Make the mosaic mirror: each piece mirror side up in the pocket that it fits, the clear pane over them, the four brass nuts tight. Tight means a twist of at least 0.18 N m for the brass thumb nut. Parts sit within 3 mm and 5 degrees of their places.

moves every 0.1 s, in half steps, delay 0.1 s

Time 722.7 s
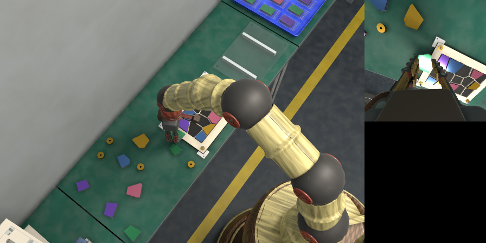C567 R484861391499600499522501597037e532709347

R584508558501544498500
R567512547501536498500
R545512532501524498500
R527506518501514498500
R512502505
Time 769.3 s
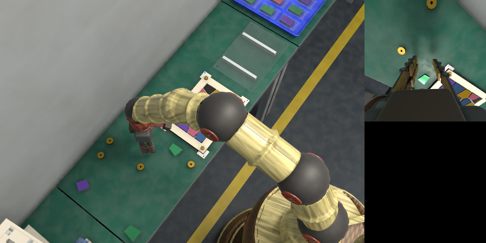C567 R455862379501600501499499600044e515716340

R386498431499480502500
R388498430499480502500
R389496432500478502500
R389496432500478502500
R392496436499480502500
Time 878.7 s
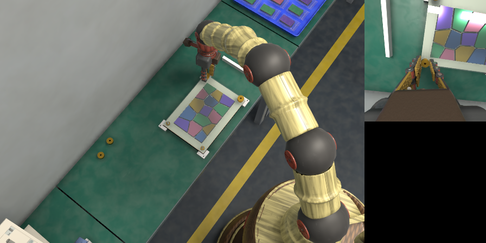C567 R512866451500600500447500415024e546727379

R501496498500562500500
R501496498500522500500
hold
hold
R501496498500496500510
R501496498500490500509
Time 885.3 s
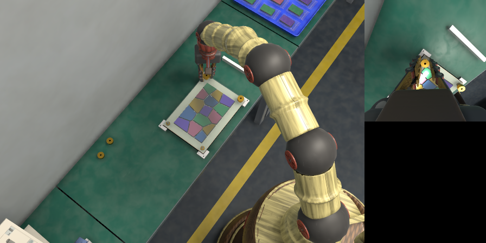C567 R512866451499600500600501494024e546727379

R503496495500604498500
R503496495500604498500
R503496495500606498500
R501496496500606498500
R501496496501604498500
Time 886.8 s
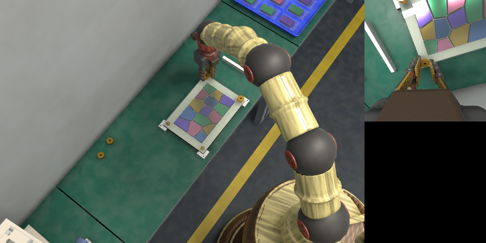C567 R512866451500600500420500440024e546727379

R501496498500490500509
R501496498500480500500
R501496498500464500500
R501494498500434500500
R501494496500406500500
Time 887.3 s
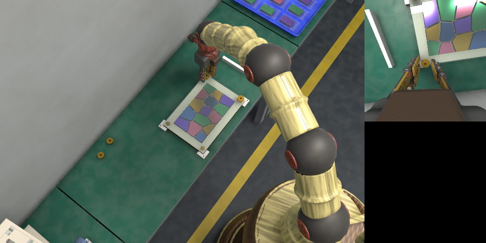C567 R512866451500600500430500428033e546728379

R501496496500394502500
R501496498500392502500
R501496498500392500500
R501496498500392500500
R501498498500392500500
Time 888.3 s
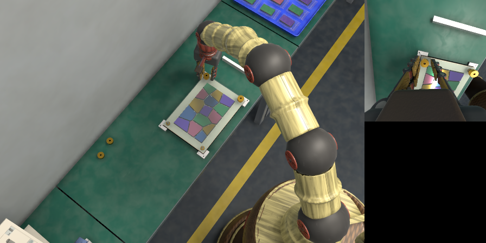C567 R513866451500600500596500473033e546727378

R502496500500392500500
R501496498500390500500
R501496498500390502500
R500496498500392502500
R500496498500392500500
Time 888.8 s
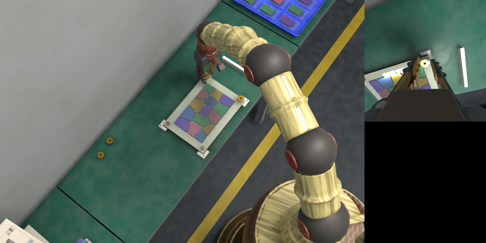C567 R513866452500600500574500568033e546727379

R500496498500392500500
R500496498500392500500
R501494498500392502500
R501494498500392502500
R501496498500392500500
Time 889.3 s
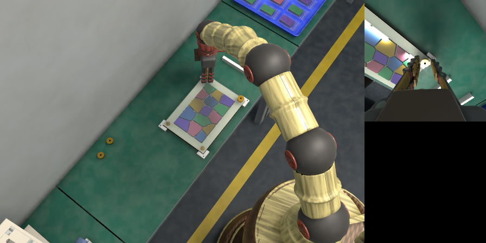C567 R512866452500600500482500598033e546728379

R500498498500392500500
R500496498500392502500
R499494496500392502500
R501494496500392500500
R501496496500392500500
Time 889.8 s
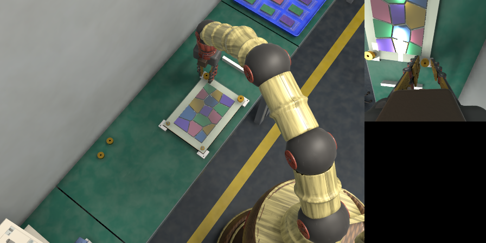C567 R512866452500600500411500546033e546728379

R501498498500398502500
R501496498500436502500
R501496498
hold
R501496496500500500500
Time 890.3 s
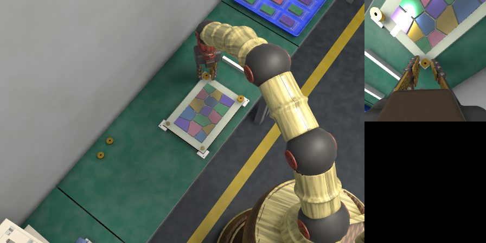C567 R512866451500600500402500479033e546728379

hold
R501496498
R501496498500500500488
R501496498500502500500
R500496498502506500500
R500496498502510500500
R501496498500518500500
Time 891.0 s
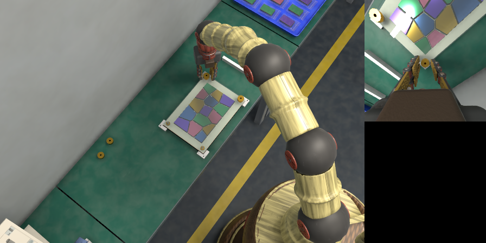C567 R512866451500600500402500482033e546728378

R501496498500540500500
R501496498500562500500
R501496498500582500500
R502496500500598500496
R502496500500604500500
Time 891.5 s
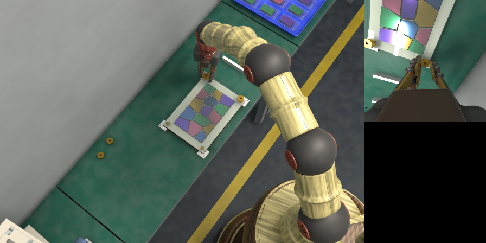C567 R512866451500600500406500535024e546728379

R502496500500606500500
R502496500500606498500
R502496500500604498500
R502496500501604498500
R502496500502606500500
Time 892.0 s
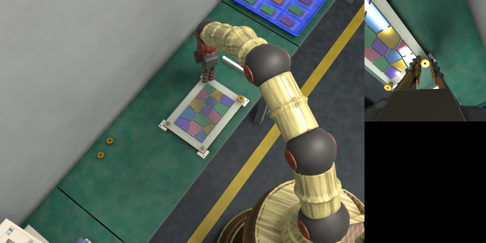C567 R512866452500600500467500595024e546728379

R504496499500606500500
R504496499500606500500
R504496499500606500500
R503496497501604498500
R503496497501604498500
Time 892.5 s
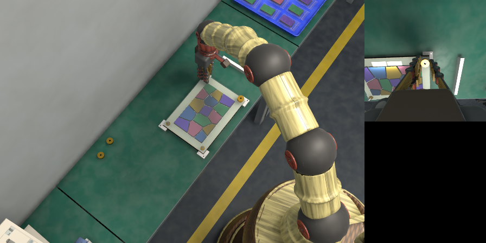C567 R512866451499600500569500573024e546728379

R503496497500606500500
R503496497500606500500
R503496497500606500500
R503496497500606498500
R503496497500604498500
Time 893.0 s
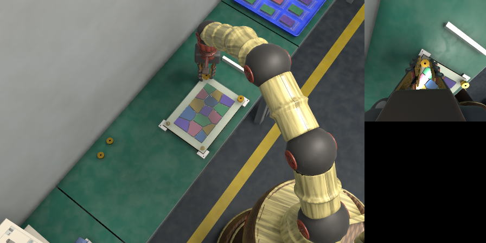C567 R512866451499600500599501483024e546727379

R503496497500604498500
R503496497501606498500
R503496495501606498500
R503496495500606500500
R501496496500606500500
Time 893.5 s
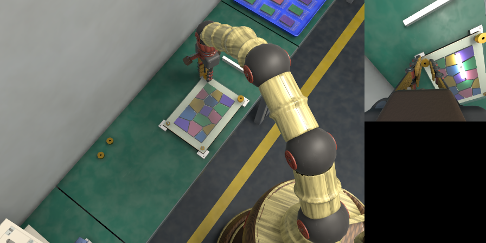C567 R512866451500600500549500413024e546727378

R501496498500604498500
R501496498500604498500
R501496498500606500500
R501496498500606500500
R501496498500598498500
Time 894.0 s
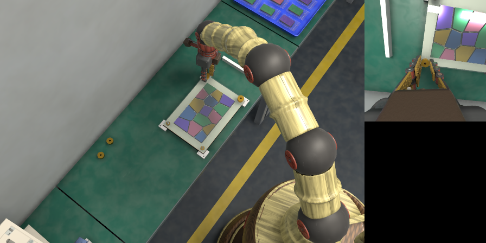C567 R512866451500600500446500416024e546727379

R501496498500562498500
hold
hold
hold
R501496498502496500510
R501496498502490500509
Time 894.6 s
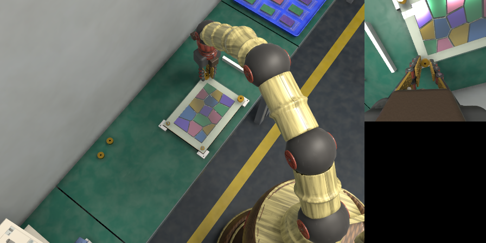C567 R512866451500600500419500441024e546728379

R501496496500480500500
R501496496500464500500
R501496496500434500500
R501496498500410500500
R501496498500398500500
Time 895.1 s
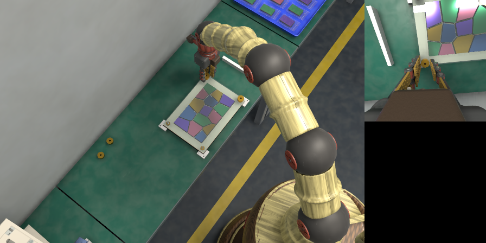C567 R512866451500600500441500419031e546727378

R501496498500394502500
R501496498500394502500
R503496497500396500500
R503496497500396500500
R501496498500396500500
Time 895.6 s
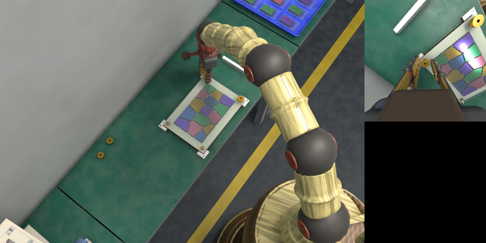C567 R512866451500600500533500406033e546727378

R501496498500394500500
R501496498500394500500
R502496500500396500500
R502496500500396500500
R501496498498394500500
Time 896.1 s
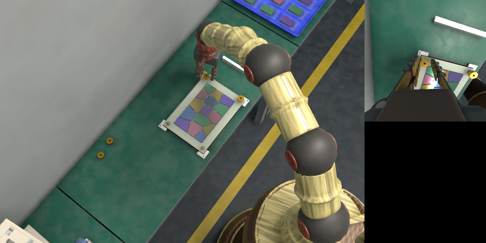C567 R512866451500600500594500466033e546727378

R501496498498394500500
R500496500500396502500
R500496500500396502500
R501496498500396502500
R501496498500394500500
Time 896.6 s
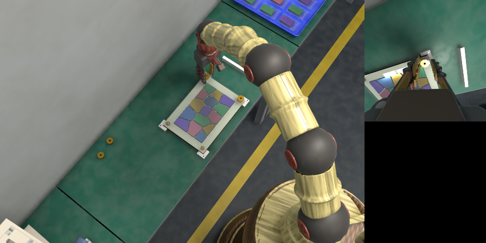C567 R512866452500600500574500567033e546728379

R500496498502394500500
R500496498502396501500
R500496498500396502500
R501496498500402500500
R501496498500438500500
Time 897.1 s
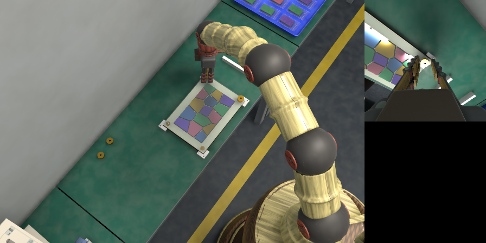C567 R512866452500600500496500600033e546728379

R500496498500478500500
hold
hold
R501496498500502500484
R501496498500504500500
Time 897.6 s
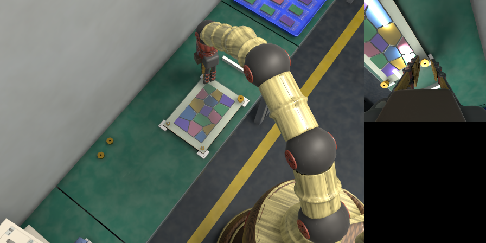C567 R512866452500600500459500591033e546728379

R501496498500510500500
R501496498500520500500
R501496498502540500500
R501496498502562500500
R501496498500580500500
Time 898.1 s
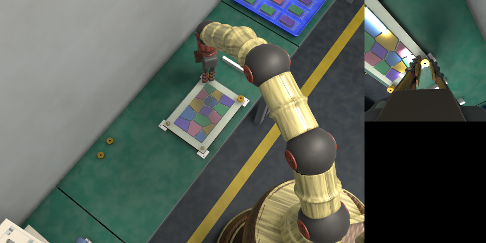C567 R512866452500600500476500597024e546728379

R501496498500592500500
R501496498500596500490
R502496500502596500500
R502496500502596500500
R502496500502598500500
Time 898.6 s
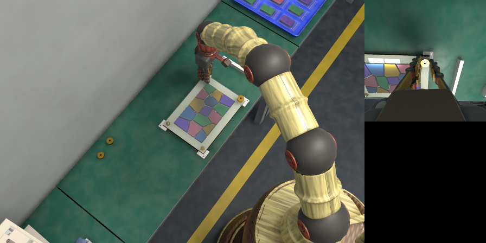C567 R512866451500600500562500578023e546728379

R502496500502598500500
R502496500500596498500
R502496500500596498500
R502496500501598498500
R504496499501598498500
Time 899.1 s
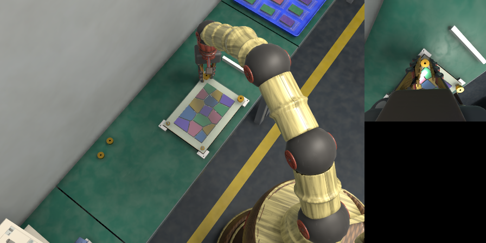C567 R512866451499600499600501499023e546728379

R503496497501596498500
R503496497501596498500
R503496497501596498500
R503496497500586498500
R503496497500570500500
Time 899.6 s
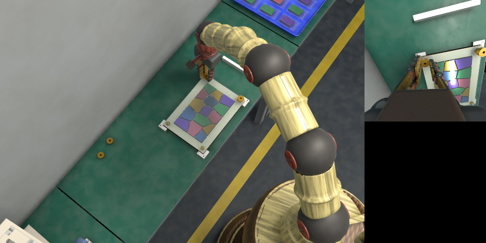C567 R512866451500600500563500422023e546728379

R503494497500546500500
R503494497501526498500
R503494497501516498500
R503494497500516500500
R503492497500516500500
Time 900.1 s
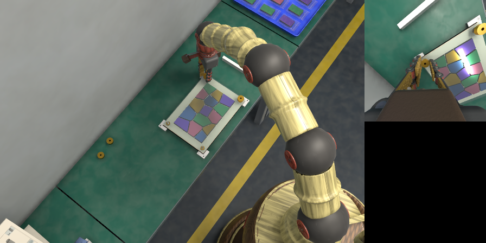C567 R512867451500600500536500407023e546728379

R503492497500514500500
hold
hold
R503492497500504498514
hold
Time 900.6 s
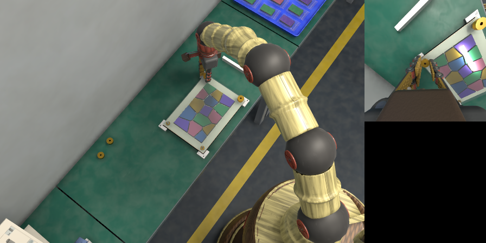C567 R512867451500600500529501404023e546728378

R503492497500502500500
hold
hold
hold
hold
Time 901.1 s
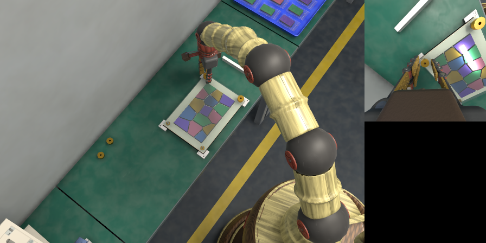C567 R512866451500600501528501404037e546727378

R501500496
R499496496
R499478494500498500500
R491462490500490500500
R460464464500462500500
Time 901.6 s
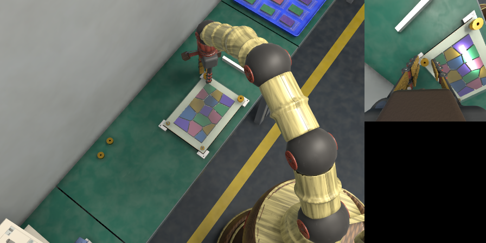C567 R512865451500600500528500404037e546727378

R425478438500432500500
R403490421500412500500
R397496416500406500500
R397496416500406500500
R399496415498406500500
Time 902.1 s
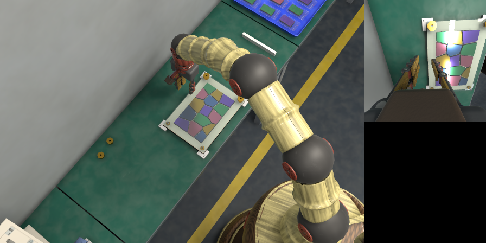C567 R492860436500600501579500438037e536722368

R399496415498404500500
R397496416499404502500
R395496416499406502500
R397496416498406500500
R397496416498404500500
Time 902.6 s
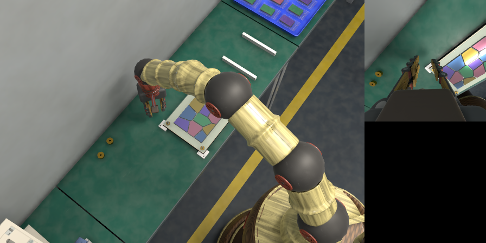C567 R464860413500600501597500523037e521722357

R398496418499404502500
R398496418499406502500
R397498416499406502500
R397500416499406502500
R402502419499410502500
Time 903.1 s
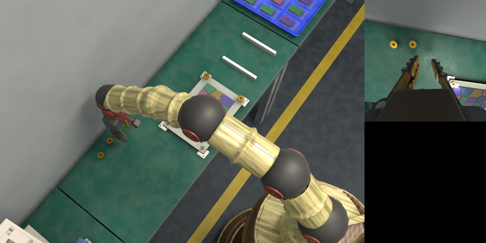C567 R436860391501600500543499590037e507727345

R415508430499420502500
R431514445499434502500
R454510462499456502500
R474504478500474502500
R490498492500488502500
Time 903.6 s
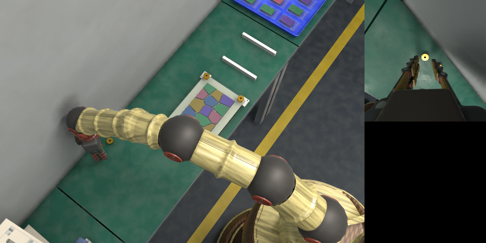C567 R414863373501600500476500597037e495736337

hold
R502496501
hold
hold
hold
R505496503
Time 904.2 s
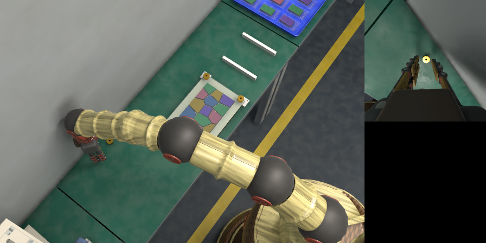C567 R413864372500600500473500596037e494737336

R505496505
hold
hold
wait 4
R502508501
R502520501
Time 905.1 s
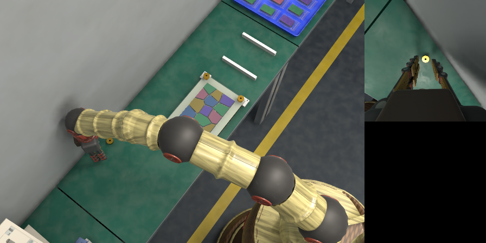C567 R413864373500600500473500596037e494737336

R502530501
R500530502
R504524499
R504514499
hold
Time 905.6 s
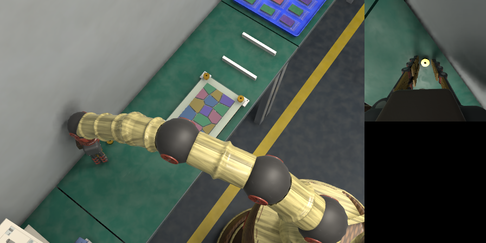C567 R413872373500600500473500596037e493742337

hold
hold
R502498501500500500484
hold
hold
hold
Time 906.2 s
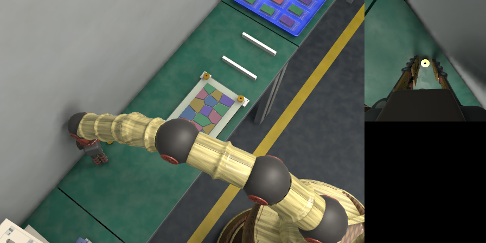C567 R413872373500600500473500596037e492742337

hold
R504496499
R504488499
R502472500
R514452505500490500496
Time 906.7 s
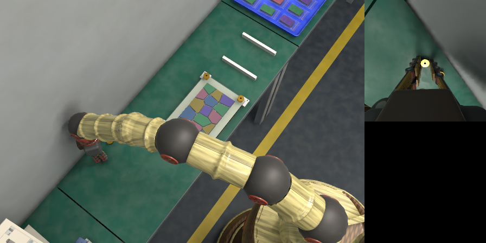C567 R413872373500600500473500596024e493742337

R536436514500472500500
R566442527498448500500
R596468538498426500500
R612492545498412499500
R615498548500406498500
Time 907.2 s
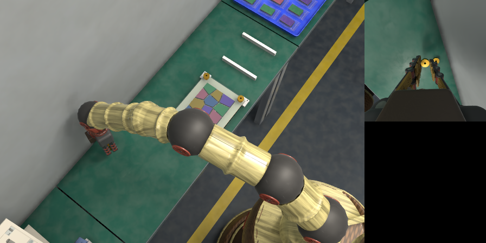C567 R426860378499600500440499580024e502728339

R613498549500404500500
R614498546500406500500
R616496544501406498500
R613496542501408498500
R600500539500416498500
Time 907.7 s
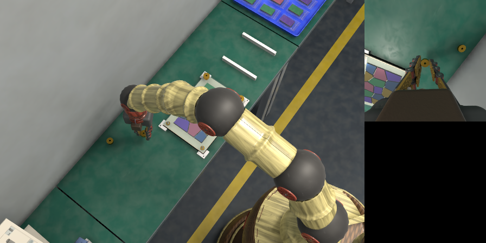C567 R456860391499600500400499505024e518717346

R584506533500430498500
R561506524502448500500
R540504513502466500500
R520500505500482500500
R508498500
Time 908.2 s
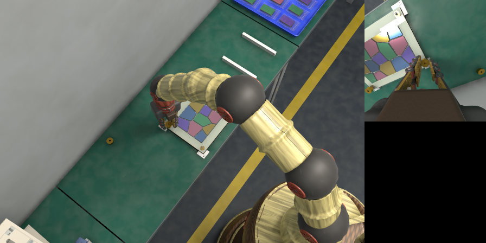C567 R476862399499600500413500450024e527714350

hold
hold
R501496498
hold
R501496496
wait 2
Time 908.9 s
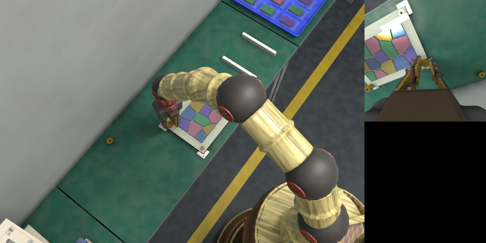C567 R477862400500600500415499448024e528714351

hold
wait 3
R496496507
R490498517
R488500517
R491500513
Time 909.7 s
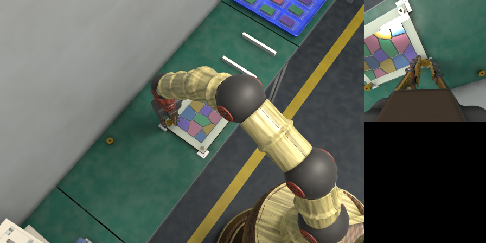C567 R476862401500600499415500448024e527715352

R497500505502498500500
hold
R501498498
R500500498
R500502498
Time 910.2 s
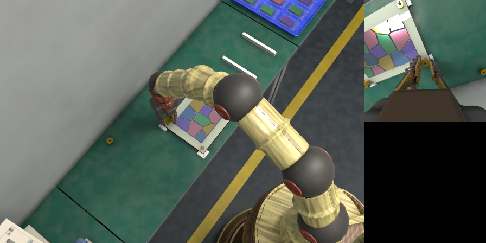C567 R475863403500600500415500447024e526717353

R500502498
R501500498
R501500498
hold
hold
